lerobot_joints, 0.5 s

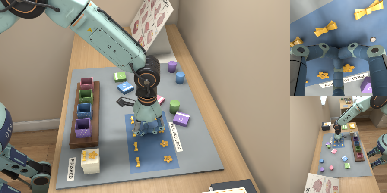R joints 13 47 82 2 44 -46, 562 -131 11, 1 -1 -100, 84 54 1, 0, tips 0 -7 131, 5 3 131, -6 3 131. Torso joints 291. Base. Camera 438 -690 673, 15 74 -66, 98 -20 1
{"j1.pos": 12.7, "j2.pos": 46.9, "j3.pos": 81.5, "j4.pos": 1.9, "j5.pos": 44.3, "j6.pos": -46.4, "grip.pos": 0, "thumb_x.pos": 0.0, "thumb_y.pos": -6.9, "thumb_z.pos": 130.8, "index_x.pos": 5.3, "index_y.pos": 3.1, "index_z.pos": 130.5, "middle_x.pos": -6.1, "middle_y.pos": 3.1, "middle_z.pos": 130.7, "t1.pos": 291.2, "forward.pos": 0.0, "left.pos": 0.0, "turn_left.pos": 0.0}

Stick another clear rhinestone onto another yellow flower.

{"j1.pos": 12.6, "j2.pos": 46.5, "j3.pos": 81.6, "j4.pos": 1.9, "j5.pos": 44.6, "j6.pos": -46.4, "grip.pos": 0, "thumb_x.pos": 0.0, "thumb_y.pos": 1.4, "thumb_z.pos": 124.9, "index_x.pos": -5.3, "index_y.pos": -3.2, "index_z.pos": 121.2, "middle_x.pos": 4.9, "middle_y.pos": -2.7, "middle_z.pos": 121.4, "t1.pos": 291.2, "forward.pos": 0.0, "left.pos": 0.2, "turn_left.pos": 0.0}
